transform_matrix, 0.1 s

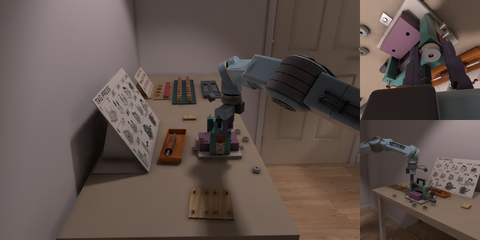R 734 -15 120, -1 1 -100, -31 95 1, 30. Base. Camera 127 605 529, 76 -51 -41, -57 -82 -3
matrix: -0.949 -0.314 -0.006 0.734 -0.314 0.949 0.007 -0.015 0.004 0.009 -1.000 0.120; gripper: 0.030
base: 0.000 0.000 0.000

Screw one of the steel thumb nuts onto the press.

matrix: -0.678 -0.735 -0.006 0.740 -0.735 0.678 0.007 -0.013 -0.001 0.009 -1.000 0.121; gripper: 0.040
